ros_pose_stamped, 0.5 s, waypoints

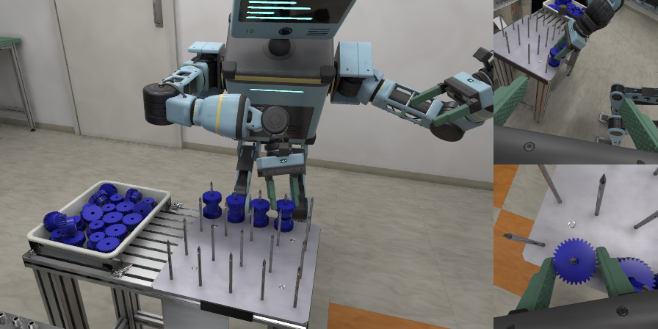R 576 37 73, 44 17 -88, 38 -92 1, 49. L 491 356 307, 6 -87 -50, -99 -12 8, 110. Base. Camera 1338 -5 555, -89 -7 -44, -9 100 3
right_pose: {position: {x: 0.5757, y: 0.0368, z: 0.0730}, orientation: {x: -0.950, y: -0.191, z: -0.242, w: 0.043}}
right_gripper: {position: 0.0489}
left_pose: {position: {x: 0.4915, y: 0.3564, z: 0.3073}, orientation: {x: 0.661, y: -0.559, z: 0.350, w: 0.359}}
left_gripper: {position: 0.1100}
base: {forward: 0.0000, left: 0.0000, turn_left: 0.000}

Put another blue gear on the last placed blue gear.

right_pose: {position: {x: 0.5751, y: 0.0374, z: 0.0638}, orientation: {x: -0.951, y: -0.189, z: -0.240, w: 0.046}}
right_gripper: {position: 0.0639}
left_pose: {position: {x: 0.4911, y: 0.3562, z: 0.3074}, orientation: {x: 0.661, y: -0.559, z: 0.350, w: 0.359}}
